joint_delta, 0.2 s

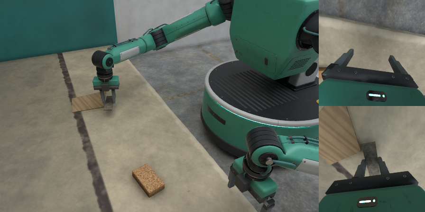R joints 54 35 -54 75 59 -94 -39, 678 -296 57, -1 0 -100, -93 36 1, 37. L joints 16 57 -19 114 61 -102 31, 473 408 93, 0 0 -100, 0 100 0, 110. Torso joints 13. Camera 859 676 696, -34 -75 -57, -91 41 0

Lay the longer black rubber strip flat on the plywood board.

R523498509413498520452489
